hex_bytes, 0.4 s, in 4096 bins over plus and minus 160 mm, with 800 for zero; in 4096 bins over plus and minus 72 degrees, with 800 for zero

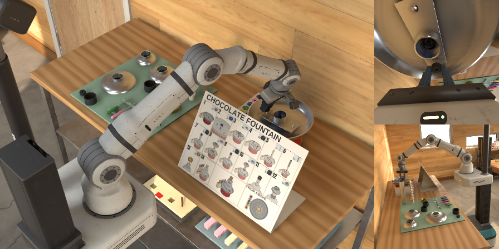R 252 1256 1425, -21 93 31, -80 2 -59, 26. Base. Camera 1384, -2 68 73, 100 3 0

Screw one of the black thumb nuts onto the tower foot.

7F480B7FF7F2803805D16800800800
